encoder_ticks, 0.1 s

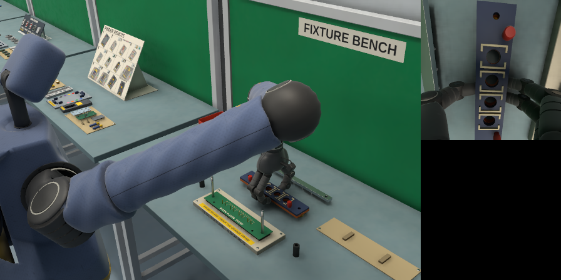R joints 123 33 -124 112 -66 19 -21, 716 -170 14, 0 0 -100, -99 -12 0, 48, tips 0 -35 161, 15 35 162, -15 35 162. Torso joints 466. Base. Camera -38 -1177 927, 41 77 -49, 87 -50 -5
3447,2420,639,3325,1294,2269,1804,48,0,-35,161,15,35,162,-15,35,162,466,0,0,2048

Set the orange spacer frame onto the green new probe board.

3451,2421,642,3326,1290,2273,1803,33,0,-19,154,15,22,159,-15,21,157,466,0,0,2048
